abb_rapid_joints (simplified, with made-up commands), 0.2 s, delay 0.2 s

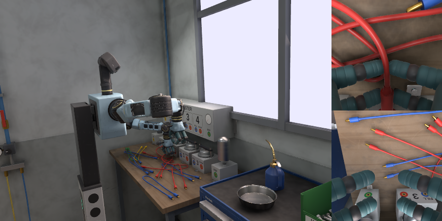R joints 122 73 -125 132 95 -81 -34, 358 -257 241, -1 0 -100, 0 100 0, 23, tips 19 -20 109, 19 20 109, -19 20 109, -19 -20 109. L joints 41 28 -59 80 49 -85 -48, 489 160 19, 0 0 -100, -1 100 0, 0, tips 19 8 108, 19 -9 108, -19 -11 105, -19 12 105. Torso joints 827. Base. Camera -264 -1465 674, 42 89 -17, 90 -43 -7
T_ROB_R: MoveAbsJ [122.3,72.8,-124.9,132.2,94.6,-81.2,-33.9], v10, fine, tool0;
T_ROB_R: g_MoveTo 23.4;
T_ROB_R: Set_thumb [18.6,-19.9,109.5];
T_ROB_R: Set_index [18.6,19.6,109.2];
T_ROB_R: Set_middle [-18.6,19.6,109.2];
T_ROB_R: Set_ring [-18.6,-19.6,109.2];
T_ROB_L: MoveAbsJ [41.3,28.5,-59.5,80.0,49.0,-84.7,-48.0], v10, fine, tool0;
T_ROB_L: g_MoveTo 0.3;
T_ROB_L: Set_thumb [18.6,7.9,108.2];
T_ROB_L: Set_index [18.6,-8.6,108.2];
T_ROB_L: Set_middle [-18.6,-11.0,105.4];
T_ROB_L: Set_ring [-18.6,12.2,105.3];
Set_torso [827.5];
Set_base [0.0,0.0,0.0];

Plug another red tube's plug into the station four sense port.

T_ROB_R: MoveAbsJ [122.2,72.6,-124.9,131.9,94.7,-81.1,-34.0], v10, fine, tool0;
T_ROB_R: g_MoveTo 23.5;
T_ROB_R: Set_thumb [18.6,-20.1,109.5];
T_ROB_R: Set_index [18.6,19.9,109.4];
T_ROB_R: Set_middle [-18.6,19.9,109.4];
T_ROB_R: Set_ring [-18.6,-19.9,109.4];
T_ROB_L: MoveAbsJ [43.5,25.8,-59.3,74.3,49.3,-83.9,-50.6], v150, fine, tool0;
T_ROB_L: Set_thumb [18.6,-9.8,89.8];
T_ROB_L: Set_index [18.6,16.0,79.9];
T_ROB_L: Set_middle [-18.6,9.9,84.3];
T_ROB_L: Set_ring [-18.6,-8.8,84.3];
Set_base [0.2,0.0,0.0];
